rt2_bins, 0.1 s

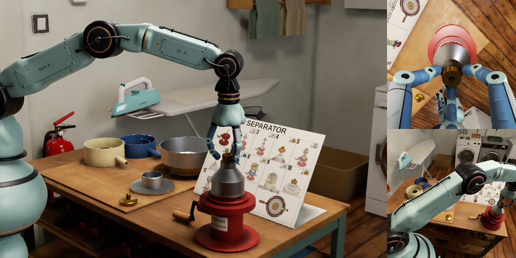R 383 -550 255, 1 0 -100, -98 -19 -1, 41, tips 0 -28 146, 24 15 147, -25 14 147. Base. Camera -715 -1511 721, 68 68 -26, 71 -71 0

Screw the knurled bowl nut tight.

0 128 128 128 127 127 169 180 128 128 128 128 128 128 128 128 128 128 128 128
